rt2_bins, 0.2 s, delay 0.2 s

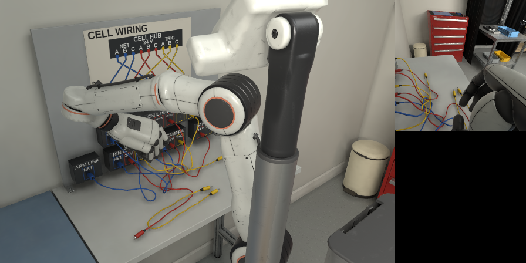R 541 14 203, 34 -29 -89, -61 -79 2, 8, tips 24 45 155, 25 88 156, 9 61 104, -14 58 92, -30 55 83. Base. Camera -288 468 772, 69 -55 -47, -62 -79 1

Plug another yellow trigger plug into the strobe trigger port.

0 114 89 128 130 129 82 240 128 128 128 128 128 128 128 128 128 128 128 128 129 129 129 128 128 128
